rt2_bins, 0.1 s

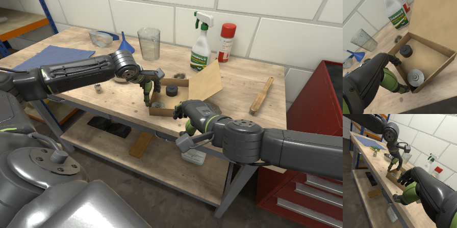R 366 239 116, 5 45 -89, 55 73 40, 39, tips 15 20 125, 21 73 126, 4 74 126, -12 74 122, -28 77 110. L 466 446 49, 2 -5 -100, -95 -31 0, 75, tips 14 -3 125, 23 -93 126, 7 -94 125, -10 -41 60, -21 -40 55. Camera 86 53 506, 55 43 -72, 62 -79 0

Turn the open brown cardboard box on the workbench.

0 132 133 126 128 128 128 176 128 127 128 128 128 128 128 128 128 128 128 128 128 129 128 131 127 136 128 128 137 68 128 126 128 128 129 128 128 129 128 128 128 128 128 128 128
